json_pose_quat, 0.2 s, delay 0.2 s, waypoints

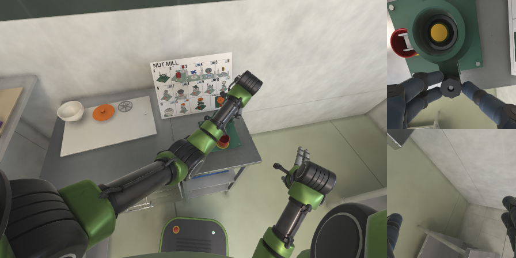R 388 -392 107, 69 -38 -62, 55 -30 78, 126, tips 0 -75 146, 12 74 147, -12 74 147. L 631 -159 134, -6 1 -100, 100 -3 -6, 23, tips 0 22 144, 12 -19 146, -12 -18 146. Base. Camera 103 4 778, 54 4 -84, 7 -100 0
{"right": {"position": [0.388, -0.392, 0.107], "rotation": [0.374, 0.775, 0.459, 0.221], "gripper": 0.126, "thumb": [0.000, -0.075, 0.146], "index": [0.012, 0.074, 0.147], "middle": [-0.012, 0.074, 0.147]}, "left": {"position": [0.631, -0.159, 0.134], "rotation": [0.024, -0.717, -0.696, 0.021], "gripper": 0.023, "thumb": [0.000, 0.022, 0.144], "index": [0.012, -0.019, 0.146], "middle": [-0.012, -0.018, 0.146]}, "base": [0.000, 0.000, 0.000]}

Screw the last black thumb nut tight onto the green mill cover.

{"left": {"position": [0.631, -0.160, 0.134], "rotation": [0.007, -0.279, -0.960, 0.029], "gripper": 0.026, "thumb": [0.000, 0.021, 0.144], "index": [0.012, -0.018, 0.146], "middle": [-0.012, -0.017, 0.145]}}
